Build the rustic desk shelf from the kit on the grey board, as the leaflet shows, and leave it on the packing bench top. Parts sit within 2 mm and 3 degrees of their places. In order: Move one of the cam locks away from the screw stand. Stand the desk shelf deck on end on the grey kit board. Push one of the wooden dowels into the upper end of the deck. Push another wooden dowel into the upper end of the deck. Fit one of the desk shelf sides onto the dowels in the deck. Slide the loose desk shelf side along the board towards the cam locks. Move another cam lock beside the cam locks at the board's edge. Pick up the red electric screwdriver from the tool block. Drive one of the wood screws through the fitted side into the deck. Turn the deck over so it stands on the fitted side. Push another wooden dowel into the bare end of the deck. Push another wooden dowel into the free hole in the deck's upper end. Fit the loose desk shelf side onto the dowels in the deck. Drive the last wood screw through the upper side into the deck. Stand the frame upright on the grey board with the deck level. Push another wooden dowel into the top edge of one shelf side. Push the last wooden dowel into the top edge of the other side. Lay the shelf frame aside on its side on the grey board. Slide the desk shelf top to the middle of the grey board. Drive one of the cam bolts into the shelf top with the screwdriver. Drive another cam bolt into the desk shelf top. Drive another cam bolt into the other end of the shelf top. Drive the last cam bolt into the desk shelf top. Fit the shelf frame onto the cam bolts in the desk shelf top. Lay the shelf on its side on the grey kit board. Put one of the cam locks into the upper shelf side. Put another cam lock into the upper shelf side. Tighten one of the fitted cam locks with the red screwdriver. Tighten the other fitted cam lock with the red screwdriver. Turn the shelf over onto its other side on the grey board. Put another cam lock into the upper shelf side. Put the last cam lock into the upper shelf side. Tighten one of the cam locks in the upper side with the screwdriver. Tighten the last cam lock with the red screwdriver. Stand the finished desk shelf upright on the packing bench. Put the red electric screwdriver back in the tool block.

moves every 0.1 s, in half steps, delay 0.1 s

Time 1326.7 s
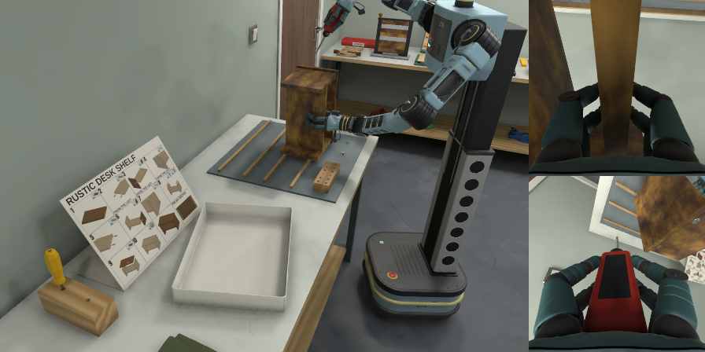C531 R571588722442581504499504400035t519473629i519524629m481525630r481476630e655570768 L547669654410501544456505411009t519512631i519487630m481487631r481512630e625629570

R525498624498512524500 L502444498
R527496622498512524500 L502424498498500504500
R529496612498510520500 L508420504484500510500i499544459m499548456
R527496604498510518500e588524495 L510428508470500520500
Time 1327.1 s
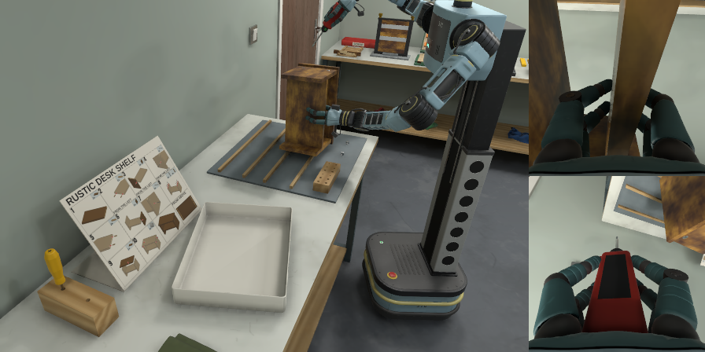C531 R574589743432573507492501400035t519473629i519524629m481525630r481476630e676576770 L547661654410502544455500410009t518514632i519490630m481485631r481510630e624627566

R523496586500508516500e564522493 L510436512456500526500t501465478i499543460r499457459e480480498
R517496568500506512500 L508450514450500528500e478480506
R512496540500504508500 L508460514448500530500t501462474i500543461m500549457r500457461e478482510
L510472514448500530500e480486514
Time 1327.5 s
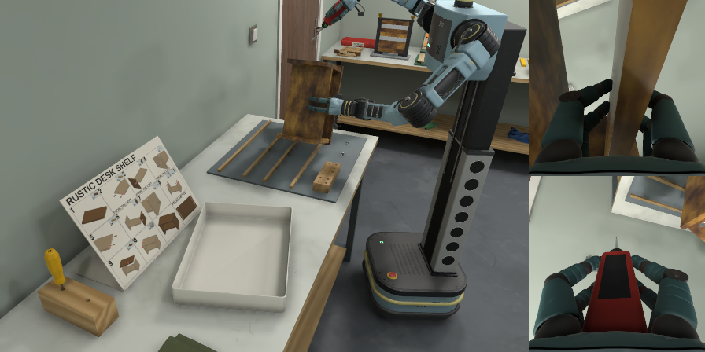C531 R576589756426567509488500401035t519473629i519524629m481525630r481476630e686579769 L548653657410502544458465416008t518514631i519489630m481485631r481510630e621623565

L512476514446500530500e482490516
L512480514446500528500e482488518
L512490512446498528500e484492522
L512504514446500528500e486496526
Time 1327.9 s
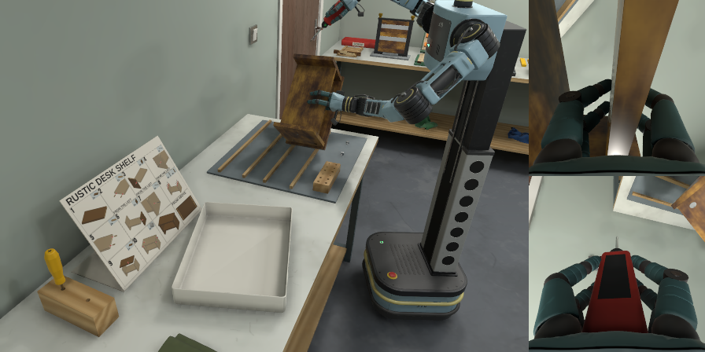C531 R576588757426567509488500401035t519473629i519524629m481525630r481476630e687579769 L549651660410502543467432434008t518513631i519488630m481485631r481510630e618621567

L512514516446500528500e490500532
L510520514446500528500e490500532
L512518514446500528500e490500534
R506496496 L512514512446500528500e490500532
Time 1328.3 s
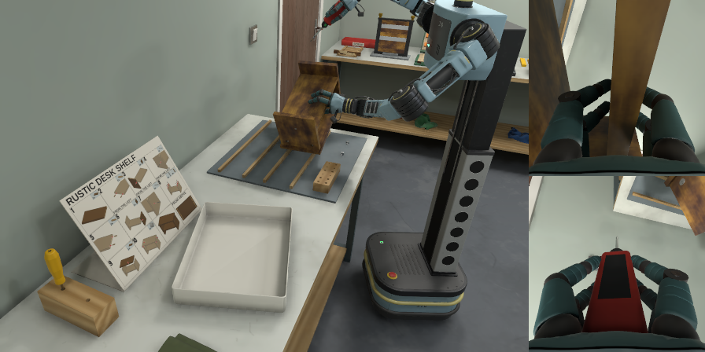C531 R576589757426567509488500401035t519473629i519524629m481525630r481476630e687579769 L550655663410502543481409462008t519512631i519487630m481485631r481510630e617621571

L512508514444500530500e490498532
L512504514444500530500e490496530
L512498514444500528500e490494528
L512492514444500528500e488492526
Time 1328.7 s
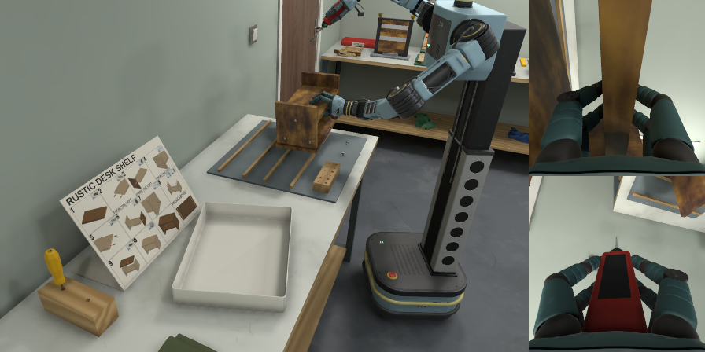C531 R576589757426567509488500401035t519473629i519524629m481525630r481476630e687579769 L551658665409501542497400495008t519511630i519486630m481485631r481510630e615620576

L512486514442500528500e486488522
L512482514442500530500e484486524
L512476514440500530500
L510470514440498530500t499468477i500548459
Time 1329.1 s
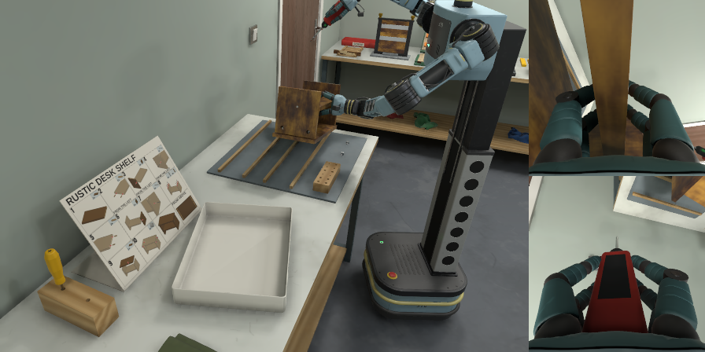C531 R576589757426567509488500401035t519473629i519524629m481525630r481476630e687579769 L553656668409501542513405529008t519509630i519484631m481485631r481510630e613618579

L510464514440498530500
L510460514440498530500
L512464514438500531500
L512474514438500533500
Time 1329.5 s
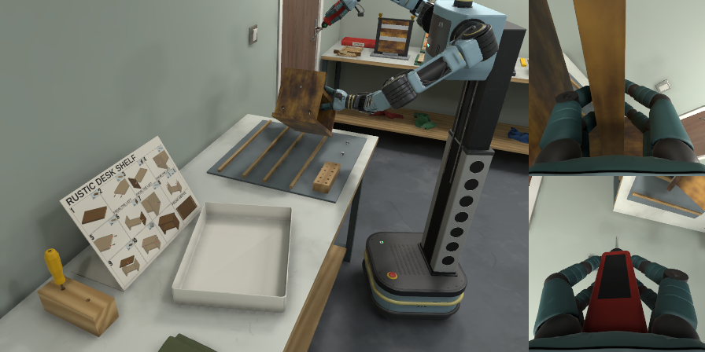C531 R576589757426567509488500401035t519473629i519524629m481525630r481476630e687579769 L554652671409501541526424560009t519509630i519484631m481486631r481510630e611614581

L512486514438500533500
L512498514438500533500
L510506514436500531500e492488538
L510514514436500531500e494490544
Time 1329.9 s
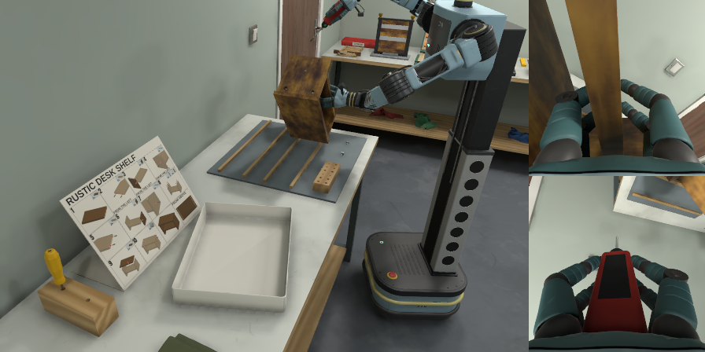C531 R576589757426567509488500401035t519473629i519524629m481525630r481476630e687579769 L555652674409501541536454581009t519509630i519484631m481487631r481511630e609612585

L512520514436500531500
L512526512436500531500
L510534510442500528500
L510540508452498524500
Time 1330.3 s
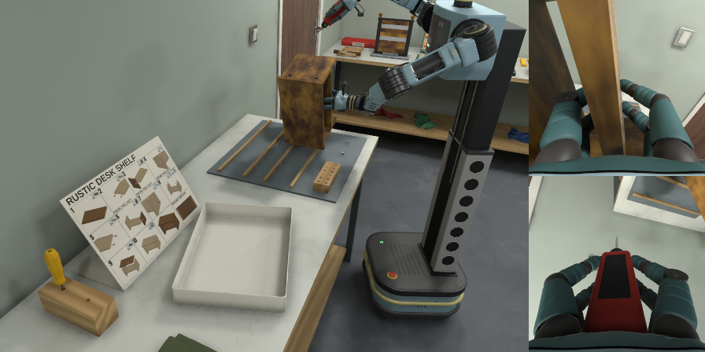C531 R576589757426567509488500401035t519473629i519524629m481525630r481476630e687579769 L556658677409501541540490591009t519509630i519484631m481488631r481512630e610612592

L508540504468500516500
L508532500
L506518496492500506500
hold
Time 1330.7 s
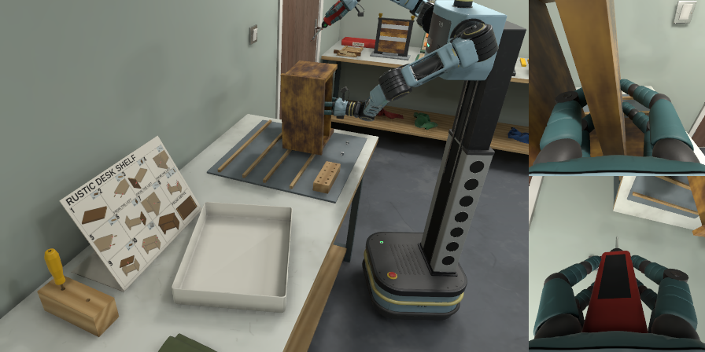C531 R576589757426567509488500401035t519473629i519524629m481525630r481476630e687579769 L557665678409501540540503591009t519509630i519484631m481488631r481513630e612615596

hold
hold
hold
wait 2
R506494494
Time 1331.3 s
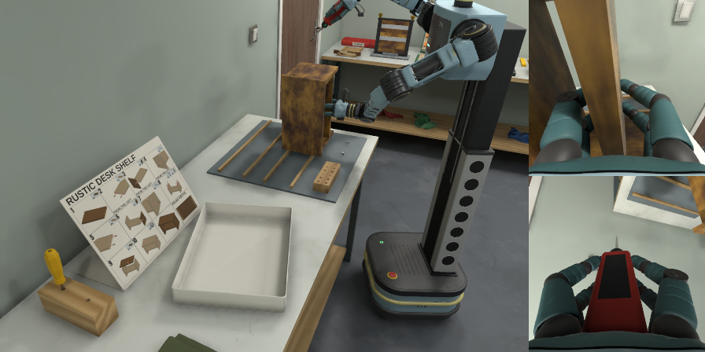C531 R576589757426567509488500401035t519473629i519524629m481525630r481476630e687579769 L557665678408500540540504592009t519509630i519484631m481488631r481513630e613616597

hold
hold
R508494494
hold
R506494496 L504492498
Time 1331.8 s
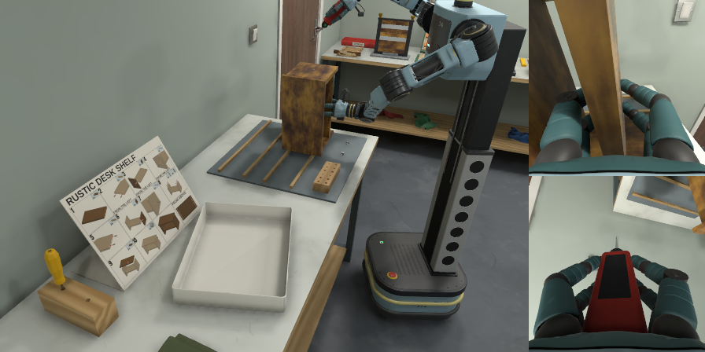C531 R576589756426567509488500401035t519473629i519524629m481525630r481476630e687579769 L557665677408500540540504592009t519509630i519484631m481488631r481513630e613616597

hold
L504494498494500506500
L504500498492500506500
L504508498486500508500
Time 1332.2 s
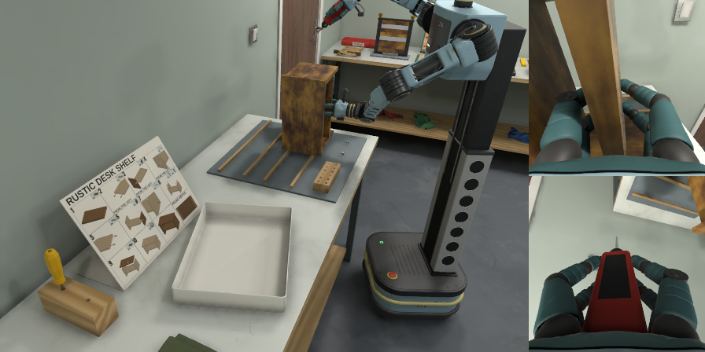C531 R576588757426567509488500401035t519473629i519524629m481525630r481476630e686579769 L557666678408500540540505592009t519509630i519484631m481488631r481513630e613616597

L504514498482500510500
L506516498482500512500
L506512498484500510500
L504506496488500508500
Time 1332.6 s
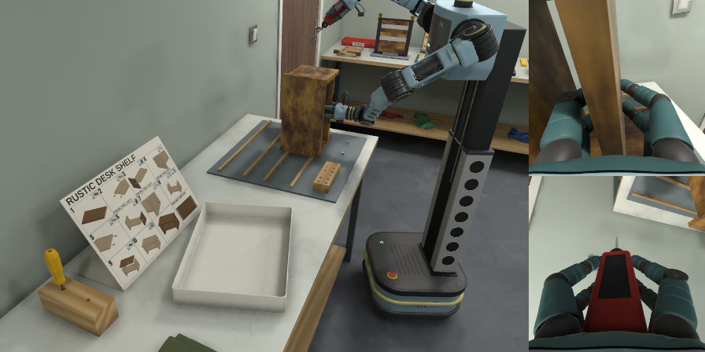C531 R576588757426567509488500401035t519473629i519524629m481525630r481476630e686579769 L557669678409499540540514591009t519509630i519484631m481488631r481513630e615618599

hold
hold
hold
hold
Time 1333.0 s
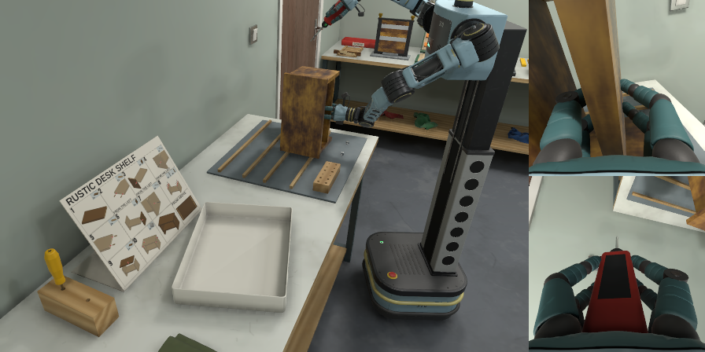C531 R576588757426567509488500401035t519473629i519524629m481525630r481476630e686579769 L557670678409499540540516590009t519509630i519484631m481488631r481513630e615618600

hold
L504490498500500500500
hold
hold
hold
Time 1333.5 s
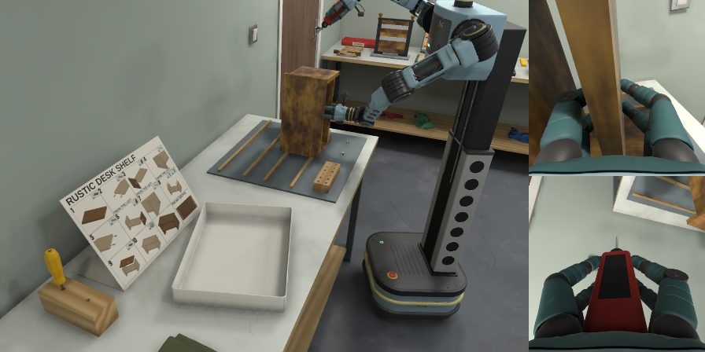C531 R576589756426567509488500401035t519473629i519524629m481525630r481476630e686579769 L557669678409500541540515590009t519509630i519484631m481488631r481513630e615617599

L504502496t500479488i500534480m500533479r500468480
L504504496t500496499i500507498m500506498r500494498
L504504496500502502500t500502500i500498500m500498500r500502500
L502500494504502498500t500503500i500496500m500496500r500503500
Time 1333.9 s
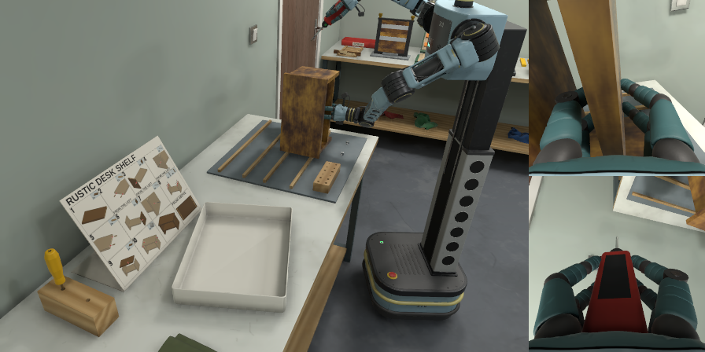C531 R577588757426567509488500401035t519473629i519524629m481525630r481476630e686579769 L557670678409499541540515590012t519511631i519482631m481486631r481515631e615618600

L500500494508504494500t500509500i500493500m500493500r500507500
L500498494512504492500t499513500i500490499m500490499r500511500
L500496496512504494500i500495500m500492500r500508500
L506496496510504496500t500505500i500499500m500496500r500504500
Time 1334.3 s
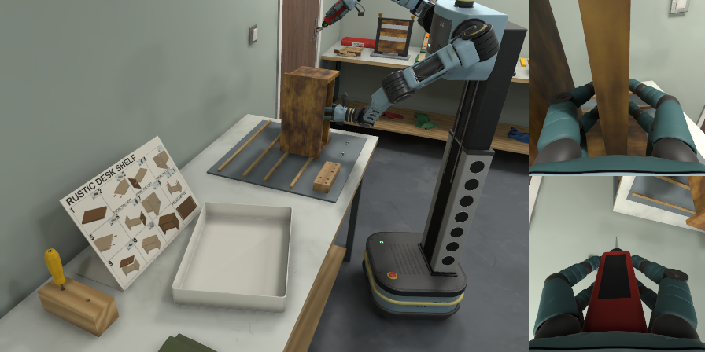C531 R576588756426567509488500401035t519473629i519524629m481525630r481476630e686579769 L557670677410500543542509590033t519523631i519474631m481477631r481524631e615618598

L526496486
L552496474
L582498459i500501500
L600498447
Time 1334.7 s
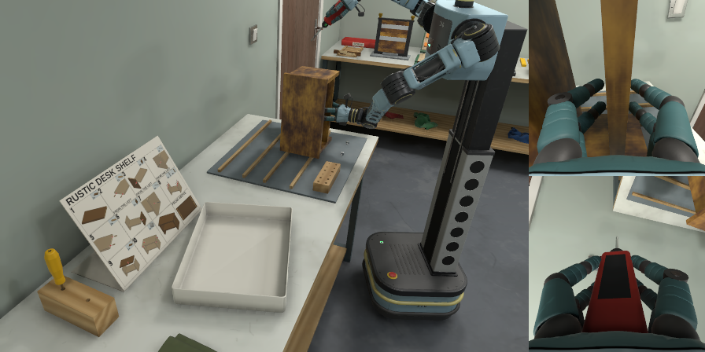C531 R576588757426567509488500401035t519473629i519524629m481525630r481476630e686579769 L563669674410500544544506590033t519524631i519475631m481476631r481524631e614618593

L601500429
L589502417
L563502417
L539502430e508506442
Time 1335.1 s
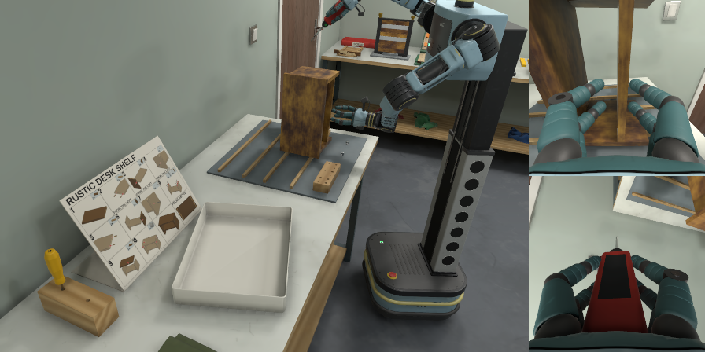C531 R576588756426567509488500401035t519473629i519524629m481525630r481476630e686579769 L579670662410500544544506590032t519524631i519476631m481476631r481524631e613618583

L518502454e508506458
hold
L504500492
hold
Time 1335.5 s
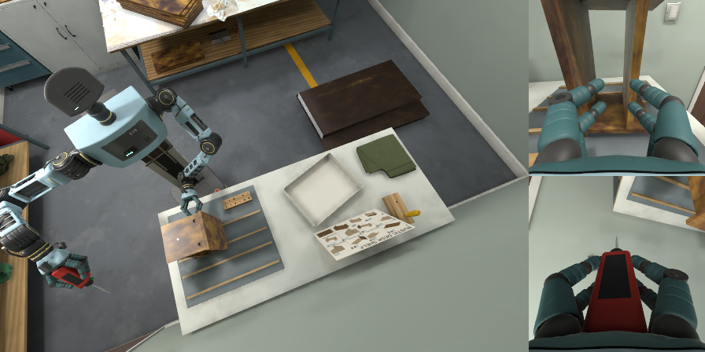C570 R324705227545567441579500561035t519473629i519524629m481525630r481476630e238696297 L392787300532500405405506468032t519524631i519476631m481476631r481524631e425736380

hold
hold
L501500504500498503500
R500496506 L503502503500498511500
L504506501499496524500
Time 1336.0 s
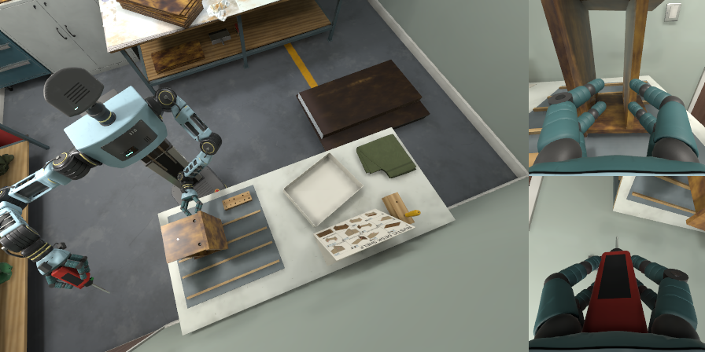C570 R324705227545567441579500561035t519473629i519524629m481525630r481476630e238696297 L392787300532500405406505468032t519524631i519476631m481476631r481524631e425736380

L507510501496492538500e499504504
L509514503495488554500e497506506
L509520503493484568500e499506507
L510524504490480582500e500510511
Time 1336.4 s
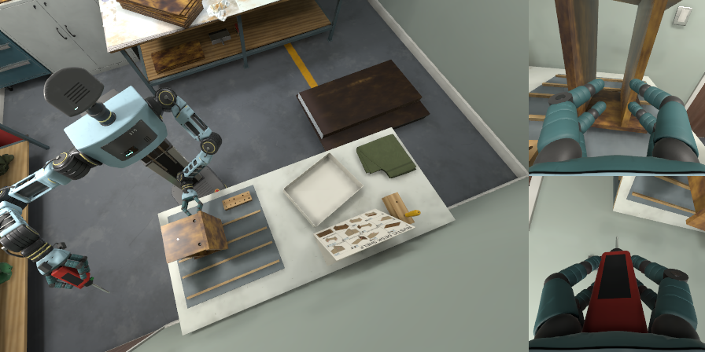C570 R324705227545567441579500561035t519473629i519524629m481525630r481476630e238695297 L394789300536507407409483463032t519524631i519476631m481476631r481524631e425737381

L510530504487474594500e499512513
L511532505483468606500e499512516
L509534508481460618500e499512518
L509536511475452626500e499514521
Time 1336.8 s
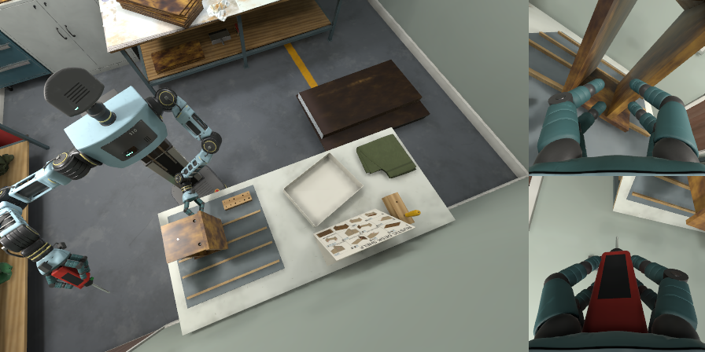C570 R324705227545567441579500561035t519473629i519524629m481525630r481476630e238696297 L395795300542522412439435454032t519524631i519476631m481476631r481524631e425739384

L504538513473442635500e498514523
L503540514468432639500e498516523
L499538516466424645500e499514524
L496536516464414646500e499514527
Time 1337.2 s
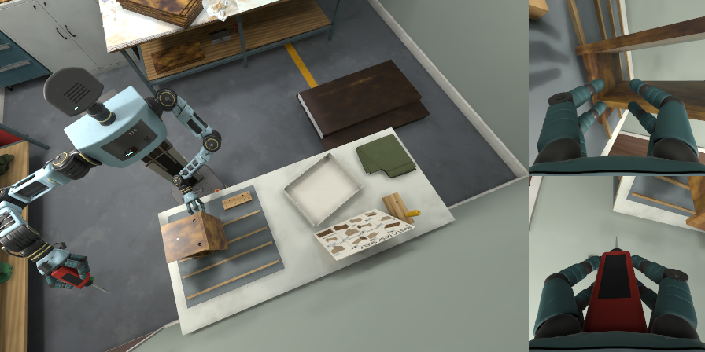C570 R324705227545567441579500561035t519473629i519524629m481525630r481476630e238696297 L397802302545544422520410460032t519524631i519476631m481476631r481524631e424742388

L492532514463406648500e500514528
L490528516463396648500e499514530
L486522514464388646500e500514528
L485516513467384643500e499512530
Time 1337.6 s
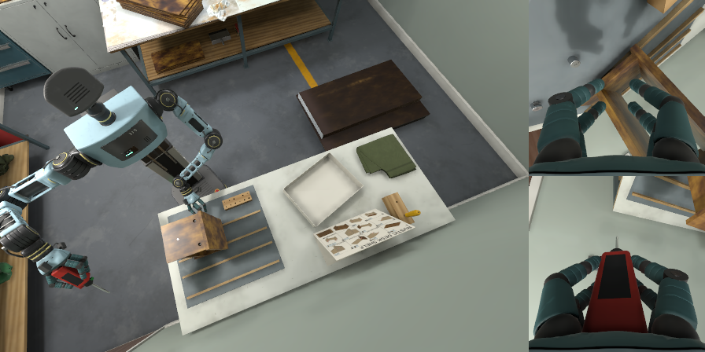C570 R324705227545567441579500561035t519473629i519524629m481525630r481476630e238696297 L395808305537565434591460511032t519524631i519476631m481476631r481524631e424744393

L482510510468380639500e499510530
L483502509473378635500e499510530
L486496506477376628500e500510528
L487492504482378622500e500508528
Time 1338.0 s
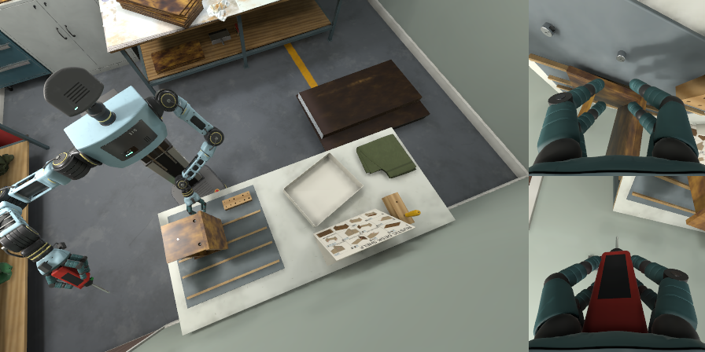C570 R324705227545567441579500561035t519473629i519524629m481525630r481476630e238696297 L391810306520579442561537571032t519524631i519476631m481476631r481524631e424746398

L490488502486382615500e499508527
L492484500489388609500e499506527
L494480497493394602500e500506525
L499478496496402593500e500504523
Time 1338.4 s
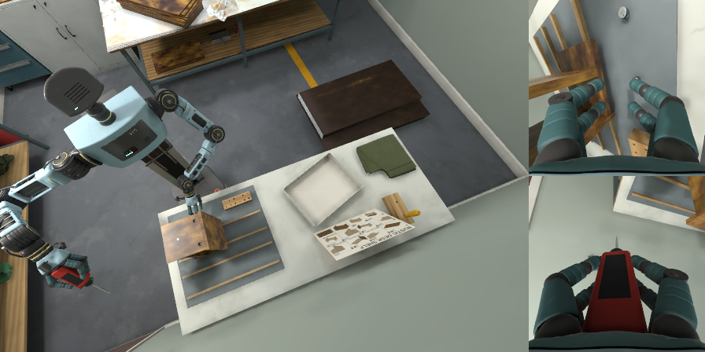C570 R324705227545567441579500561035t519473629i519524629m481525630r481476630e238696297 L389808306504583444471554579032t519524631i519476631m481476631r481524631e424747403

L499478496499412585500e499504521
L503478497500422575500e500502520
L503480497500434564500e500502517
L503482497501446554500e500502514
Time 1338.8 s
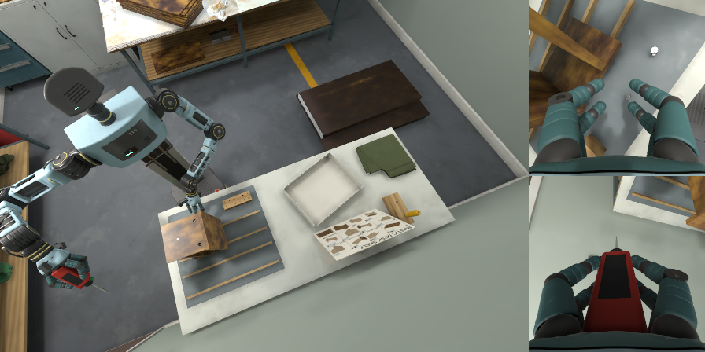C570 R324705227545567441579500561035t519473629i519524629m481525630r481476630e238696297 L389805305492582443416525548032t519524631i519476631m481476631r481524631e424748406

L501486499501458542500e500502511
L503488500501468531500e500502508
L501492501500480520500e500500506
hold
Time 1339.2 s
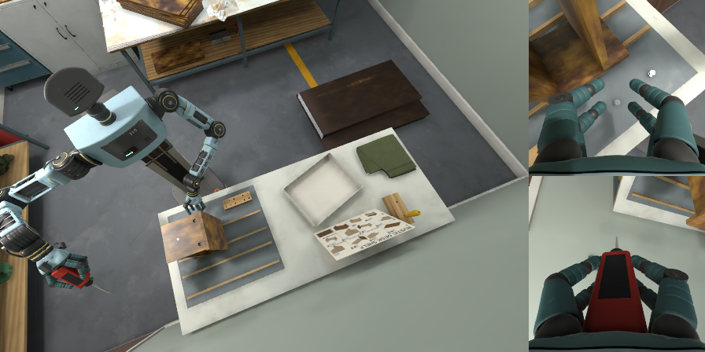C570 R324705227545567441579500561035t519473629i519524629m481525630r481476630e238696297 L389802304486579441403502525032t519524631i519476631m481476631r481524631e424748408

hold
hold
L503526500t500496500i500505500m500505500r500495500
L503552497
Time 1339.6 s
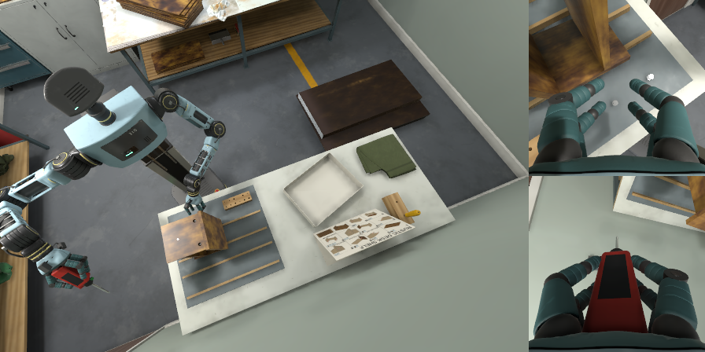C570 R324705227545567441579500561035t519473629i519524629m481525630r481476630e238696297 L389802304486579440403500523032t519524631i519476631m481476631r481524631e424748408

L503576497t500496500
L501578499t500493499i500511497m500511497r500489497
L500556503t499500500i500501500m500502500r500499500
Lt500501501m500498501
